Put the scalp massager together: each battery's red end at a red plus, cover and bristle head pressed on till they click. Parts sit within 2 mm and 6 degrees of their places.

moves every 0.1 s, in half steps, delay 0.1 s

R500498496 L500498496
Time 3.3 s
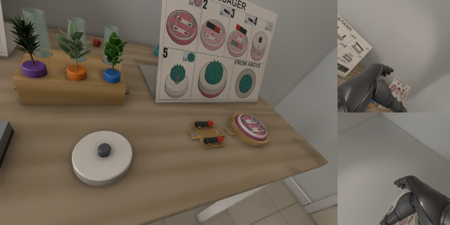C541 R604481304422484561562470572096t515488623i521606624m504606625r487607622l472604602e637572236 L449481278591494541542505409096t515512623i521394624m504394625r487393622l472396602e394556207 E460520

R500494496 L500494496
R502488494e502490492 L502486494e504490500
R502480492502500500500e504480486 L502476492502500500500e508482496
R504472492e506472482 L504468490e512474492
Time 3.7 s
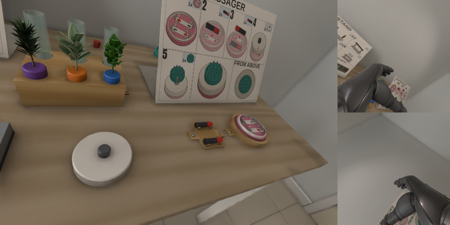C541 R604481305422484560562470572096t515488623i521606624m504606625r487607622l472604602e637573236 L449481278591494542542505409096t515512623i521394624m504394625r487393622l472396602e394556207 E460520

R504464494e510462480 L502464492e514468488
R502458494500500502500e512454480 L502458496500500502500e518460486
R500454494e514448478 L502452496e520454486
R500448496e516440480 L500446496e520448486
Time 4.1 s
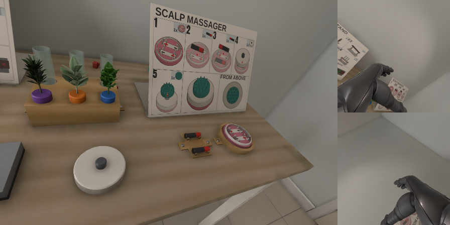C537 R597487313421482559561470573096t515488623i521606624m504606625r487607622l472604602e634577241 L443486284590495543543506410096t515512623i521394624m504394625r487393622l472396602e393561210 E460520

R500446496e516438482 L498446498500500500500e518448488
R498448498e516442484 L500450498e518452488
R498454498e514446484 L500456498e518456486
R500454496502500500500e514448484 L498456496e518454484
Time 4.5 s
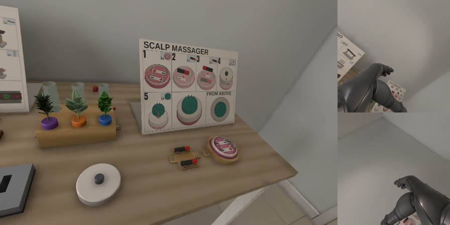C535 R591491321420483558560470574096t515488623i521606624m504606625r487607622l472604602e631580247 L438489290590495544544506411096t515512623i521394624m504394625r487393622l472396602e391566214 E460520

R500452496e515446485 L498452496e518452487
R500454496e514446487 L500454496e518454487
R498458498e514448487 L500458498e516456487
R498454498e514446489 L498458498e516456489
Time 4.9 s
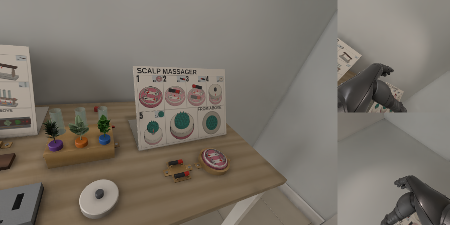C532 R585496329420482557559470574096t515488623i521606624m504606625r487607622l472604602e628583253 L431494296589495545545506411096t515512623i521394624m504394625r487393622l472396602e390570217 E460520

R498456498e514446491 L496456498e516456491
R498454498e514448493 L496454498e516454491
R498456498e514448493 L498458500e516456491
R496454498e514446493 L498456500e516454491
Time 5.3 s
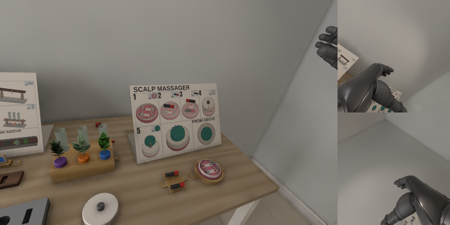C529 R579499336419482556559470575096t515488623i521606624m504606625r487607622l472604602e626584257 L426497302589495545546506411096t515512623i521394624m504394625r487393622l472396602e388573221 E460520

R496458500e512448493 L498460500e515458491
R496458500e512450495 L496460498e514458493
R496456500e512448495 L496460500e514458495
R496458498e510450495 L496458500e514456495
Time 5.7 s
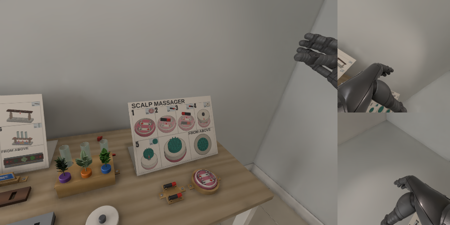C527 R574502342419482556559470575096t515488623i521606624m504606625r487607622l472604602e624585262 L421500307589495546546506411096t515512623i521394624m504394625r487393622l472396602e387575224 E460520

R496456500e510450497 L496458500e512456495
R496458500498500498500e510452499 L496460498e512458495
R496458500e510450497 L496460500e512458497
R498456500e510450497 L496460502500500498500e512458497
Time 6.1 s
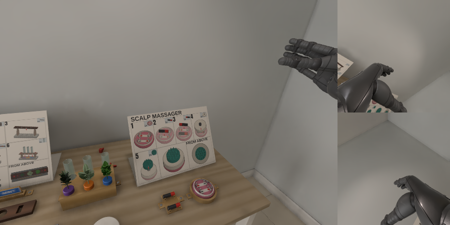C525 R569503347419483556558470575096t515488623i521606624m504606625r487607622l472604602e622584266 L416502312589495546546506412096t515512623i521394624m504394625r487393622l472396602e386576227 E460520

R498456500e508452496 L496460502e512458497
R496456500e508450496 L496458500e512454499
R494454502e508448496 L496456500e510454499
R494458502e508450496 L494460500e510456499
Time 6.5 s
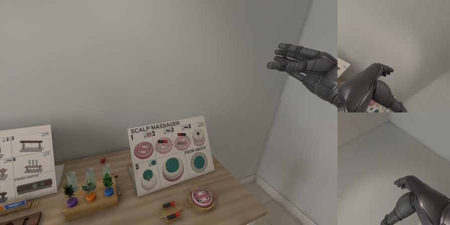C523 R566505351419483556558470575096t515488623i521606624m504606625r487607622l472604602e621584269 L413504316589494546546506412096t515512623i521394624m504394625r487393622l472396602e385577230 E460520

R496458500e506452496 L494462502e510458499
R496454500e506448496 L496458502e510454501
R496452502e508444496 L496456502498500500500e510454503
R496456502e506448494 L496458500e508456502
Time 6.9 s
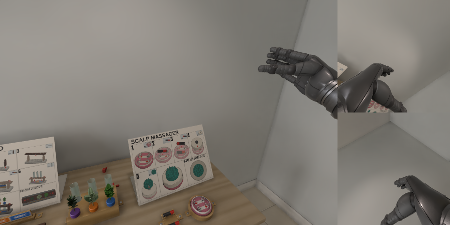C522 R563506354419483556558470576096t515488623i521606624m504606625r487607622l472604602e620584271 L410505319589494546546506412096t515512623i521394624m504394625r487393622l472396602e385578233 E460520

R496462500e504454492 L496466500e508464500
R496470500e505458488 L496472500e508470496
R496478500e503468488 L496478500e506478498
R496484500e502478492 L496484500e504488502
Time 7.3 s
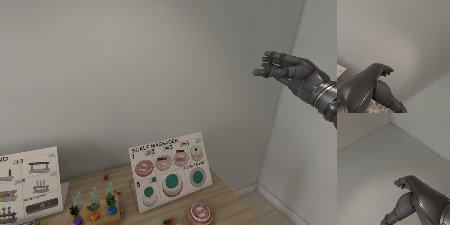C521 R562508356419483556558470575096t515488623i521606624m504606625r487607622l472604602e620583271 L409508321589495546546505412096t515512623i521394624m504394625r487393622l472396602e385579234 E460520

Re502488496
hold
hold
R496496498
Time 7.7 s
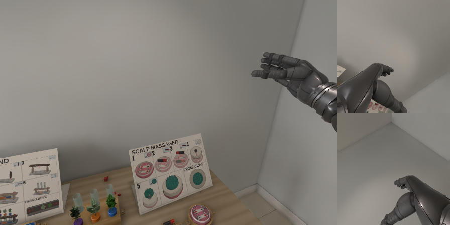C521 R561508357419483556558470576096t515488623i521606624m504606625r487607622l472604602e620581269 L408508322589495546546505412096t515512623i521394624m504394625r487393622l472396602e385579235 E460520

hold
hold
B503496491
B507487476
B512478459
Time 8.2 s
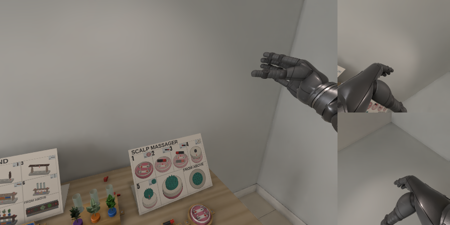C521 R561508356419483556558470575096t515488623i521606624m504606625r487607622l472604602e620581271 L408508322589494546546505412096t515512623i521394624m504394625r487393622l472396602e386579236 E460520

R504504514498500500500 B516471446
R506504514 B518467438
B518466437
B516469442
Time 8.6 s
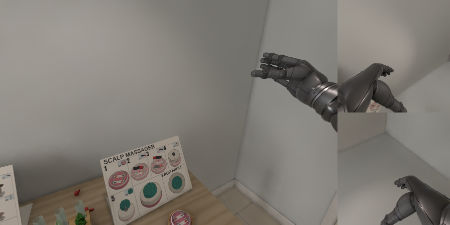C521 R561508357419484556558470576096t515488623i521606624m504606625r487607622l472604602e620581270 L409508322589494546546505412096t515512623i521394624m504394625r487393622l472396602e386579235 E460520

B513476453
B508485469
B504493487
hold
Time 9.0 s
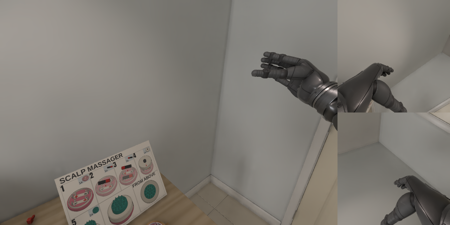C521 R561509356419484556558470576096t515488623i521606624m504606625r487607622l472604602e619581268 L408508321589495546546505411096t515512623i521394624m504394625r487393622l472396602e384579233 E460520

hold
hold
hold
hold
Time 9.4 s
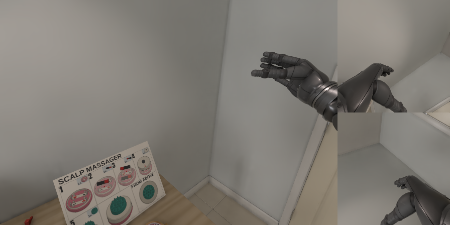C521 R561508356419484556558470576096t515488623i521606624m504606625r487607622l472604602e620581270 L408508321589494546546505412096t515512623i521394624m504394625r487393622l472396602e386579235 E460520

hold
hold
hold
hold
